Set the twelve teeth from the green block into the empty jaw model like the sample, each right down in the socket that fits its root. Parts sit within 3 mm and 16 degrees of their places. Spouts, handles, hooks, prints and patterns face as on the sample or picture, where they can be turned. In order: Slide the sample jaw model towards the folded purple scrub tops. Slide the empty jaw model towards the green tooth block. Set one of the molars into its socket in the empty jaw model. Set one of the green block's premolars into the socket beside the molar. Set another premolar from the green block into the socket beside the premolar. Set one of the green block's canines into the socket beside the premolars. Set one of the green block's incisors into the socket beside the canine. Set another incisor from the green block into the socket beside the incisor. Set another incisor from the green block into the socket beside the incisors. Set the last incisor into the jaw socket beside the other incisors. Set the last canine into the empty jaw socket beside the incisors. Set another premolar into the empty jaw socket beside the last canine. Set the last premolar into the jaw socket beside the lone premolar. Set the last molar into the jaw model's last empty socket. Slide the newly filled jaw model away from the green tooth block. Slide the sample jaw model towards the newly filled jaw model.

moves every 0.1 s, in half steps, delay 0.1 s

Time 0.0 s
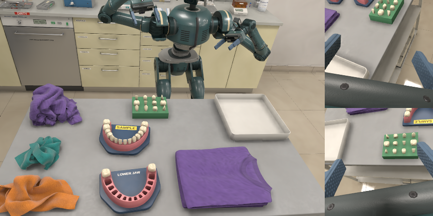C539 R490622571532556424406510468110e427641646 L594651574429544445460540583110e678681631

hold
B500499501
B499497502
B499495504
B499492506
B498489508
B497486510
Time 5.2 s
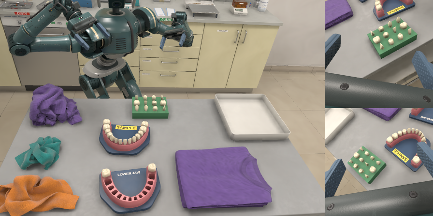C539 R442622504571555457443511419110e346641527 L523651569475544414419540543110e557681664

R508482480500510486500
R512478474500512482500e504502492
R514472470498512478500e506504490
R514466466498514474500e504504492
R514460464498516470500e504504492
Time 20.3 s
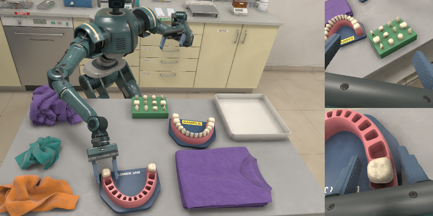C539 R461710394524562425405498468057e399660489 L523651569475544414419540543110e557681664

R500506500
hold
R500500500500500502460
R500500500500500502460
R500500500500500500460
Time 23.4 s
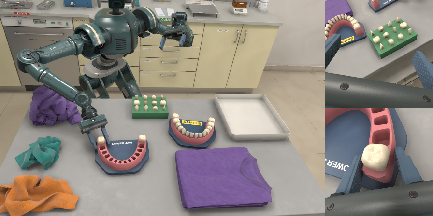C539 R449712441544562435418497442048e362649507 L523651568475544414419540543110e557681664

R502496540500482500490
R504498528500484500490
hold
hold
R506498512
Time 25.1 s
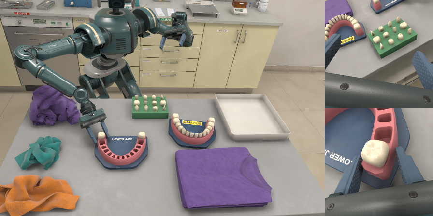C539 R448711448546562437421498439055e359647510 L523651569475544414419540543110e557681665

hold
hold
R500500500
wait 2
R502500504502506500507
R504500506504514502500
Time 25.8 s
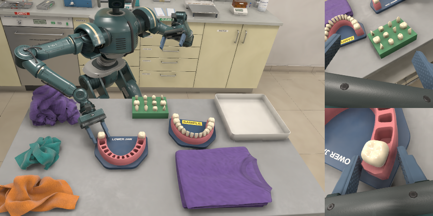C539 R447712448547562437421498439056e359647510 L523651569475544414419540543110e557681664

R506500502508524504500
R504502494512532506497
R502502488512536506500
R500502486512538506494
R502502486512534504500
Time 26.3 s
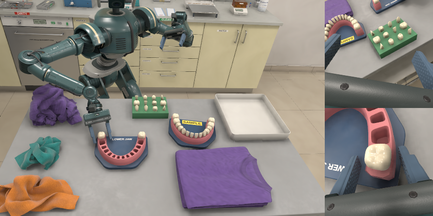C539 R448712447527569433408499462054e364650505 L523651569475544414419540543110e557681664

R502504488510526504500
R502502490506516504500
R500500494502510502460
R500498498500504500460
R500500500500500500460
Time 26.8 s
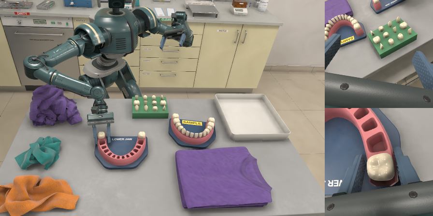C539 R448712444512574434402498480040e371653500 L523651569475544414419540543110e557681664

R506500500500498500463
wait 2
R504500504
R502500508
R494500522
R484500538
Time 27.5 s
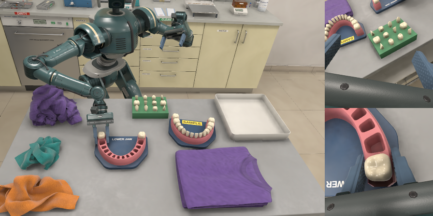C539 R448712444512574434402498480037e371653500 L523651569475544414419540543110e557681664

R474500556
R468498564
R470496560
R474496550
R484496534
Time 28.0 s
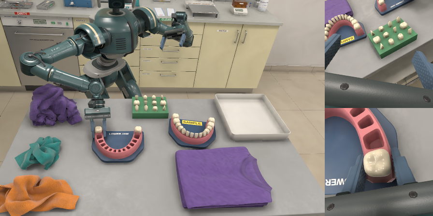C539 R442713455511573433402497482037e365651504 L523651568475544414419540543110e557681664

R490496522
R496496514
hold
hold
hold
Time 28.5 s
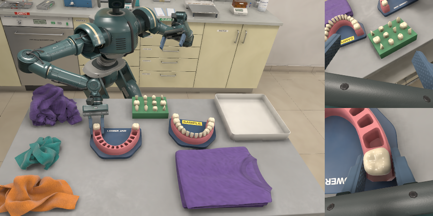C539 R440713459511574433402497481037e363649506 L523651569475544414419540543110e557681664

R500498502500500500500
hold
hold
hold
R500498502500500500518
hold
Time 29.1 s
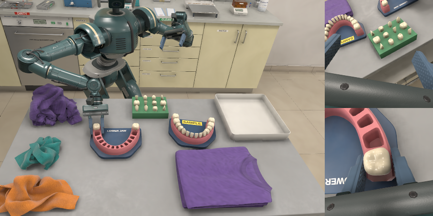C539 R440713459511574433402497481037e363649506 L523651569475544414419540543110e557681664

hold
hold
hold
R500488502500496498500
R500472504
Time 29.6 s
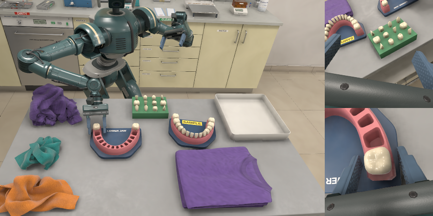C539 R440711459512574433402498480055e362649506 L523651569475544414419540543110e557681665

R500450504500498500500
R500432504
R502424504500498500500
R508426506502494500484
R530442520508484502500
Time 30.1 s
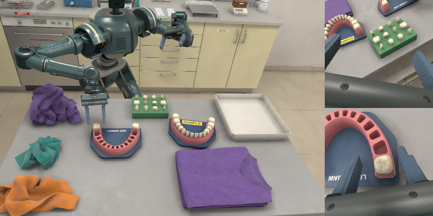C539 R441694461514574434403498478055e360647509 L523651569475544414419540543110e557681665

R554464538512472504500
R576486554518462508500
R588498566520456510500
R594504570522452512500
R592504572522450514500
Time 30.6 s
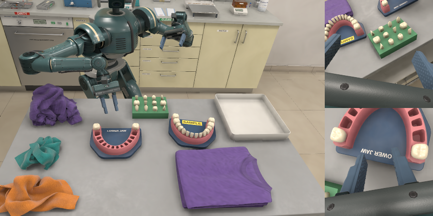C539 R461690475527585455416498445039e372651500 L523651569475544414419540543110e557681664

R590502570520452516500e590514452
R590502570518452516500
R588502570516452518500
R586504570514452520500
R586502568512452522500
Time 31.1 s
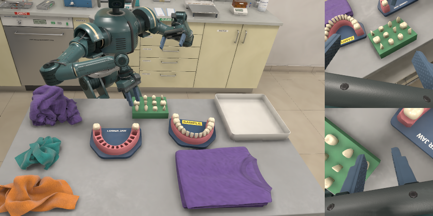C539 R483691492527595481445499416039e393654490 L523651569475544414419540543110e557681664

R586502568510450522500
R586504568508450522500
R586506566506452524500
R578516560504456522500
R572528556502460520500
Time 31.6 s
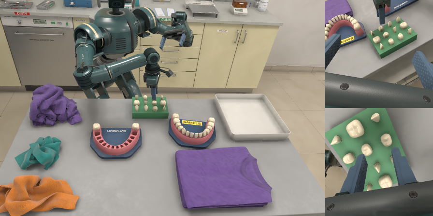C539 R507692510509600498488500401039e428655489 L523651569475544414419540543110e557681664

R552530540500470514500
R528524522500484508500
R510514508500494502500
hold
hold
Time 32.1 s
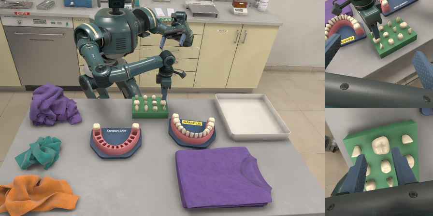C539 R516698517500600500507500400039e446656495 L523651569475544414419540543110e557681664

hold
R500514496500500500500
R500528494
R500540494
R500542498498500500500
R500536498
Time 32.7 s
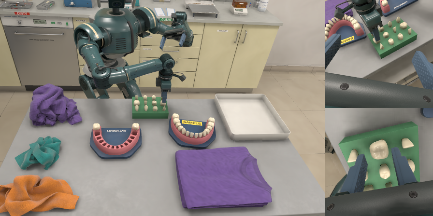C539 R516703516500600500508500400039e445659495 L523651569475544414419540543110e557681665

R500528500
R500518500
R500508500
R500502500
R500500500500500500462
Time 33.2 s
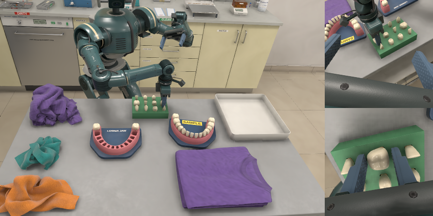C539 R516710516500600499508499400039e445662495 L523651569475544414419540543110e557681665

hold
R500500500
hold
hold
hold
R500486500
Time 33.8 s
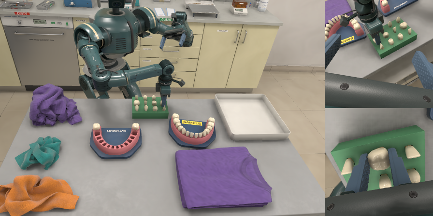C539 R516710516500600499508499400029e445662495 L523651569475544414419540543110e557681665

R500468500
R498446498500498500500
R494430492500494500500
R484422472500482500500
R472428450500468500500e468448484 Le500502500
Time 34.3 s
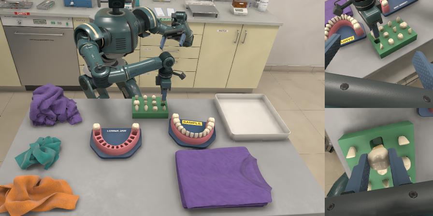C539 R515697515500600499511499401029e445657494 L523651569475544414419540543110e557681665

R460448426500454500500e448450478 Le500504500
R450470412500444500500e436472478
R446486402500440500500
R446498402498438500500
R448502402498436500500
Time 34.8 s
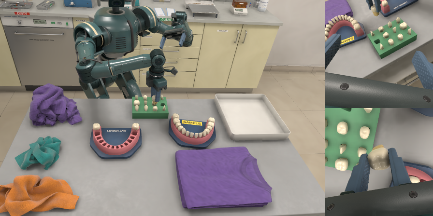C539 R503687493500600500555500416029e431648490 L523651569475544414419540543110e557680665

R448500402498436500500
R446500400498438500500
R446502402498438500500
R452504410498442500500
R458506420498450500500
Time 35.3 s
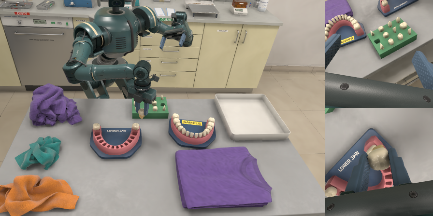C539 R487688465500600500593500464029e417648487 L523651569475544414419540543110e557680665

R470506446498464500500
R484504472500480500500
R494502490
R500500498500498500500
hold
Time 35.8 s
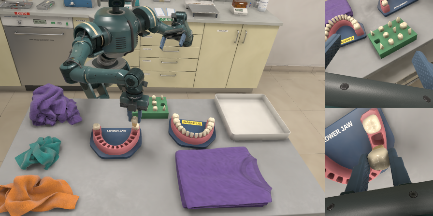C539 R482689457500600500598500481029e415648487 L523651569475544414419540543110e557680665

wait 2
R500512502500502502500
R498526502
R498538502502502502500
R498544500502502502500
R500544500
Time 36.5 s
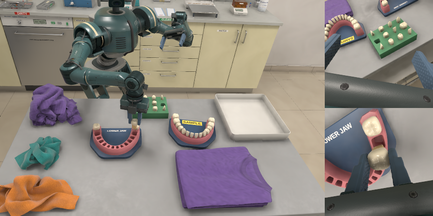C539 R482693457499600501598501480029e415650487 L523651569475544414419540543110e557680665

R500538500
R500532500
R500528500
R500524500
R500520500
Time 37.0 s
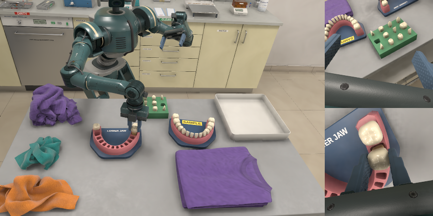C539 R482703457498600501598502480029e415654488 L523651569475544414419540543110e557680665

R500514500
R500508500
hold
hold
R500500500500500500510
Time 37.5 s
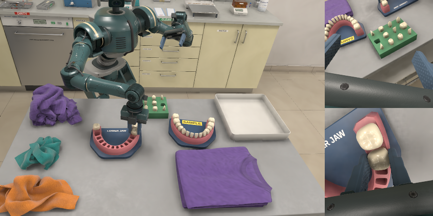C539 R482706457498600501598502480029e415655488 L523651569475544414419540543110e557680665

R500500500500500500507
hold
R500500500
R500492500
R500474500
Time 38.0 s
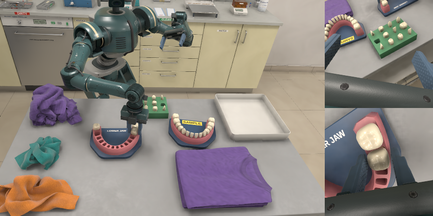C539 R482706458498600501598502480036e415655488 L523651569475544414419540543110e557680665

R500456500
R500446502
R506452514500498500496
R514472532500494500500
R526490554500490500500
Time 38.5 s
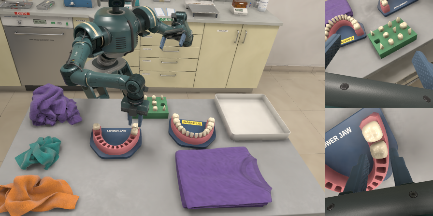C539 R483695459498600501598502480032e415651487 L523651569475544414419540543110e557680665

R538498578500486500500
R544500592500484500500
R546500596500484498500
R546502594500484498500
R546504596500482500500
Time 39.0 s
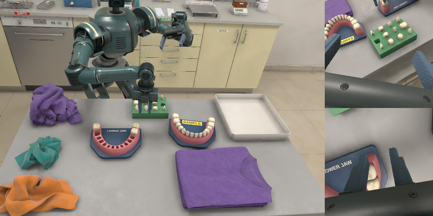C539 R494694481499600500600501494032e420652488 L523651569475544414419540543110e557680665

R544512592500484500500
R540522586500486498500
R532524564502488498500
R520522540502492500500
R510514518
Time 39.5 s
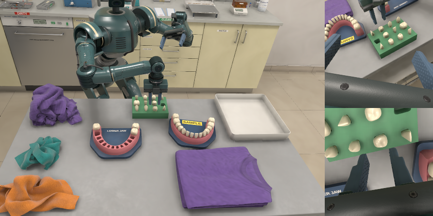C539 R505699502500600500600500507032e431654490 L523651569475544414419540543110e557680665

hold
hold
hold
hold
R498510500
R498522500
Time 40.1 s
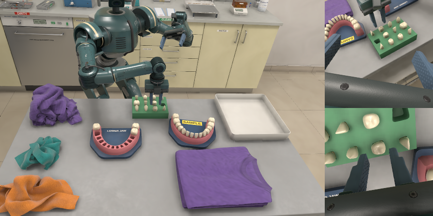C539 R506700504500600500600500508032e433655490 L523651569475544414419540543110e557680665

R500532500500498502500
R500536500
R500530500e498504500
R500522500
R500512500
